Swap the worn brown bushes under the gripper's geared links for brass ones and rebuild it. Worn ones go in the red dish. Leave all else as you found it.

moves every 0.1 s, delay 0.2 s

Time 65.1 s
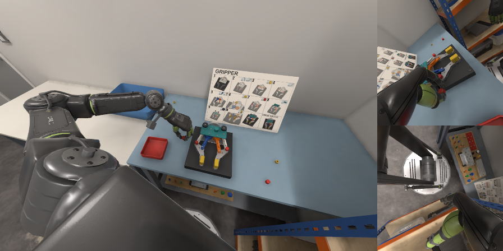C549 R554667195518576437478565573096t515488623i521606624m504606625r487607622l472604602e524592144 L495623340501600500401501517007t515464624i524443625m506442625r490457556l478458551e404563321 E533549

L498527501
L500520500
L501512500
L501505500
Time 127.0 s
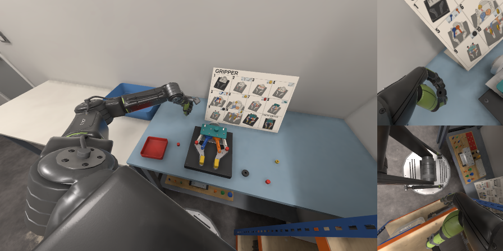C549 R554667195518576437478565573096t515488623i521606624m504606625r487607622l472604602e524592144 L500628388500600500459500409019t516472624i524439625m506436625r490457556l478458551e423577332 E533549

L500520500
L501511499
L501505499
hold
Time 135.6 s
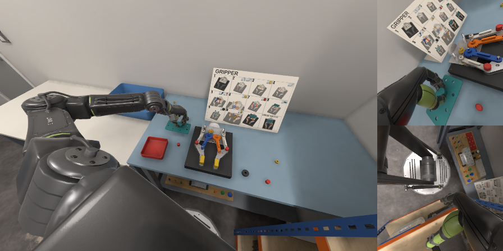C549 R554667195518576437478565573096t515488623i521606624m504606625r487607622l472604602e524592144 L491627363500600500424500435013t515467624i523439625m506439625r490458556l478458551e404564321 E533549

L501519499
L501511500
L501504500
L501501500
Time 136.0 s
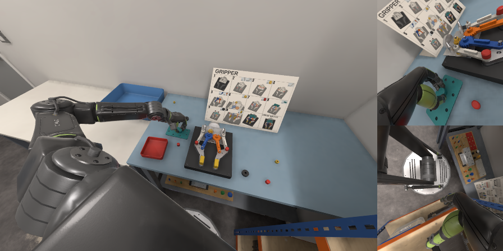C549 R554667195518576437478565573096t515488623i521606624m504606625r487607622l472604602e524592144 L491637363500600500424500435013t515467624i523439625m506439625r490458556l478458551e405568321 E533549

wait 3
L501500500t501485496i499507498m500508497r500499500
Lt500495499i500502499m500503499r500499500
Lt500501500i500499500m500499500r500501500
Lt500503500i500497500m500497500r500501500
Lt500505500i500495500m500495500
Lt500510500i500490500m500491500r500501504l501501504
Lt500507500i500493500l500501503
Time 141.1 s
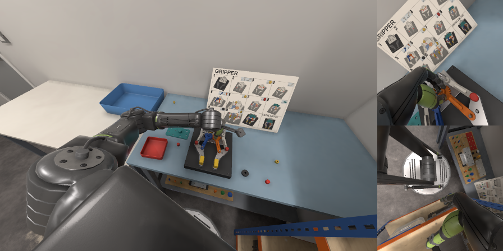C549 R554667195517576437478565573096t515488623i521606624m504606625r487607622l472604602e524592144 L538627346500600499453500412008t515466624i524443625m506443625r490460566l479461559e451591336 E533549

L500494500m500507497r500500497l501499498
L501488500i498507498l501500498
L501483500r500500497l500500498
L500483500l500500498
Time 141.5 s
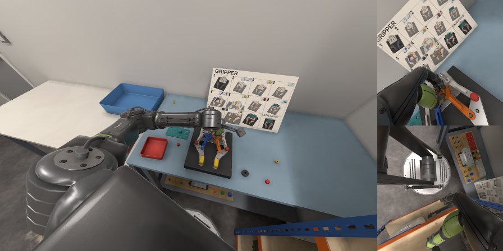C549 R554667195517576437478565573096t515488623i521606624m504606625r487607622l472604602e524592144 L538624346500600500453500412007t515465623i524444625m507443625r490460561l479460555e452590336 E533549

L500486500t501488496r500499497l500500498
L500492500
Lr500499498l500499498
hold
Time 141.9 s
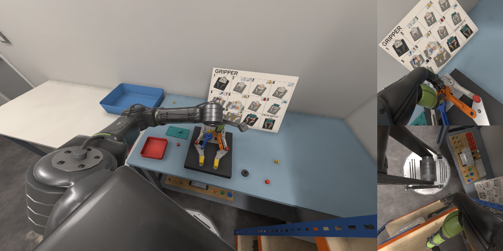C549 R554667195517576437478565573096t515488623i521606624m504606625r487607622l472604602e524592144 L538619346500600500453500412007t516465623i524443626m507443625r490459558l479460553e453588337 E533549

hold
L503493499r500499499l500499499
L507486497
L518486492500501500500
L530491486r499499499
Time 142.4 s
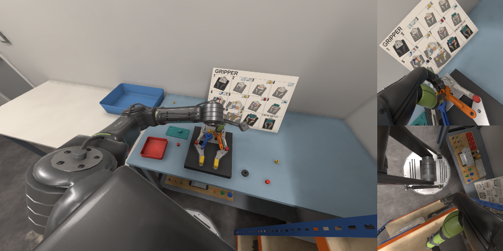C549 R554667195517576437478565573096t515488623i521606624m504606625r487607622l472604602e524592144 L538618346500600499453500412007t516465623i524444626m507443625r490459557l478459551e454588337 E533549

L543495481500502501500
L551497477e554498495
L554499475501502500500e555496491
L554500475501502500500e553497486
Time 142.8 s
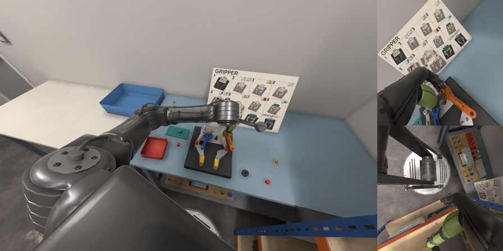C549 R554667195518576437478565573096t515488623i521606624m504606625r487607622l472604602e524592144 L550614340500600499452499413007t516465623i524444626m507443625r490457556l478458551e468588337 E533549

L553502476500502500500e550497482
L549508477500502499500e544498479
L537523483500502499500
L523537489
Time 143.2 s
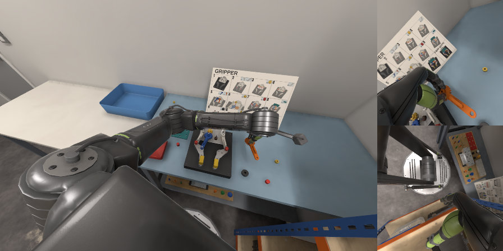C549 R554667195517576437478565573096t515488623i521606624m504606625r487607622l472604602e523592144 L576615329499600499449499414007t516465623i524444626m507443625r490457556l478458551e496586329 E533549

L510541495
L503536499
L500529500
L500521500
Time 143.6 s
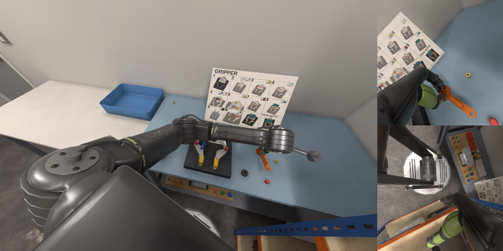C549 R554668195517576437478565573096t515488623i521606624m504606625r487607622l472604602e523592145 L585628325499600500448499415007t516465623i524444626m507443625r490457556l478458551e500591324 E533549

L499512500
L499505500
hold
L499500501
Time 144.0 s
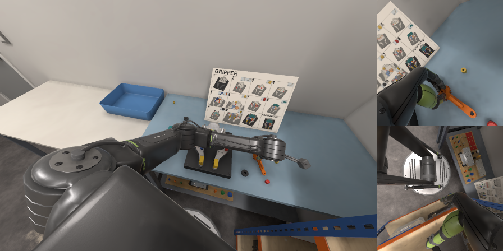C549 R554668195517576437478565573096t515488623i521606624m504606625r487607622l472604602e523592144 L586638324500600500448499415007t516465623i524444626m507443625r490457556l478458551e499595322 E533549

hold
Lt500488496m499506498
hold
hold
hold
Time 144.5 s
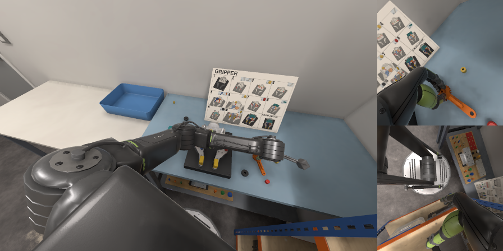C549 R554668195517576437478565573096t515488623i521606624m504606625r487607622l472604602e523592144 L586638324500600500448500415007t516465623i524444626m506443625r490457556l478458551e499595322 E533549

L498499500
hold
hold
hold
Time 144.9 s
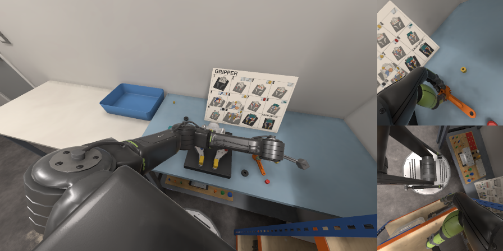C549 R554668195517576437478565573096t515488623i521606624m504606625r487607622l472604602e523592144 L586638324500600500448500415006t515465623i524444626m506443625r490457556l478458551e499595322 E533549

Lt500494499i499504499m500503499
Lt500499500i500501500m500501500
Lt500502500i500498500m500498500
Lt500503500i500496500m500496500
Lt500505500i500491500m500492500r500501502l500501501
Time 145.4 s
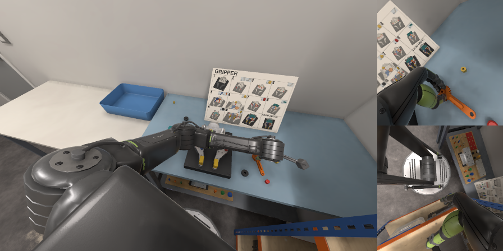C549 R554668195517576437478565573096t515488623i521606624m504606625r487607622l472604602e523592144 L586638324500600500448500415009t515466624i524443626m506443626r490457556l478458551e498595322 E533549

Lt500505500m500493500r500502506l501503503
Lt500502500i500496500m500496500l501502505
Lr500500502
L499496501m500501500r501501503l500500502
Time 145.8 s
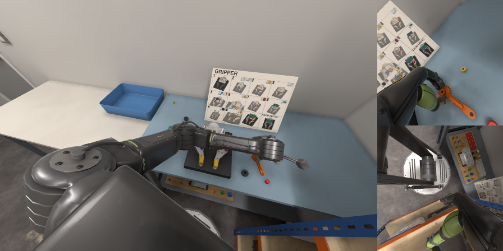C549 R554668195517576437478565573096t515488623i521606624m504606625r487607622l472604602e523592144 L586638324500600500448500415022t515472624i524435626m506435626r490459560l478461553e499595322 E533549

L499489501r501501503l500500502e501493505
L498481501500501500500r500501503
L496473502r500500502l501500502
L489467505500504500500m500499500
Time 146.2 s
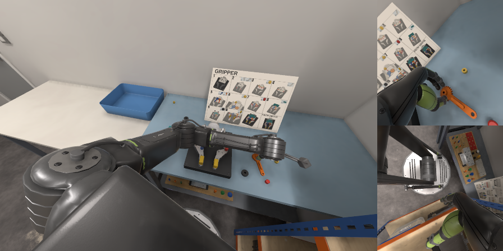C549 R554668195517576437478565573096t515488623i521606624m504606625r487607622l472604602e523592144 L586635325500600500447500415021t515471624i524434626m506435626r491460564l478461557e499594323 E533549

L478465510500508500500r500499501l500500502
L466473514500512500500
L457486518500516500500l500500501e450494525
L453497520500518500500r500500501e441495523
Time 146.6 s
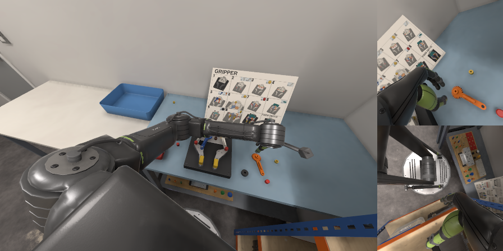C549 R554668195517576437478565573096t515488623i521606624m504606625r487607622l472604602e523592145 L579621327500600500440500420022t515471624i524434626m506435626r490460565l479461559e494589328 E533549

L452500520500518500500
L451500520500518500500
L452499520499519500500
L454500519499518501500
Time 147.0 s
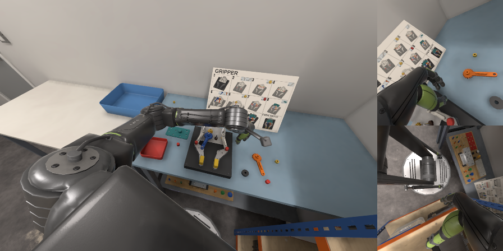C549 R554667195517576437478565573096t515488623i521606624m504606625r487607622l472604602e524592144 L559619335500600501421501438022t515471624i524434626m506434626r490460566l479461560e471587337 E533549

L457500519500516501500
L462500517500515500500
L468501514500513500500
L474501511500510500500
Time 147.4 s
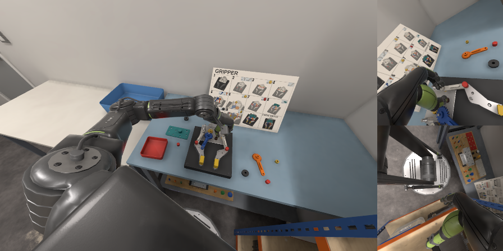C549 R554667195517576437478565573096t515488623i521606624m504606625r487607622l472604602e524592144 L539619343500600500408500461022t515471624i524434626m506434626r490460566l479461560e445582339 E533549

L481502508500507500500
L488502506500505500500
L494502503
L498501501
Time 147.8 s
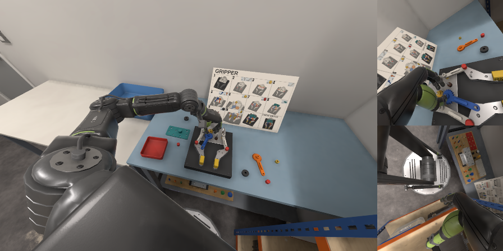C549 R554667195518576437478565573096t515488623i521606624m504606625r487607622l472604602e524592144 L529620348501600500403501475022t515471624i524434626m506434626r490460566l479461560e431577336 E533549

L500500500499500501500
L501500500
hold
hold
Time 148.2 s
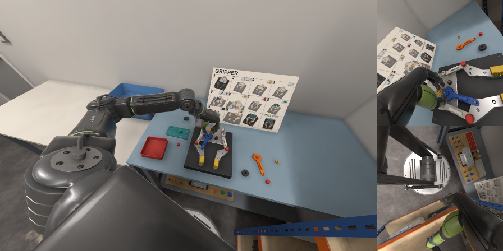C549 R554667195518576437478565573096t515488623i521606624m504606625r487607622l472604602e524592144 L528620348500600499403500476022t515471624i524434626m506434626r490460566l479461560e430577336 E533549

hold
hold
L502499499
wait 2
L501500500
hold
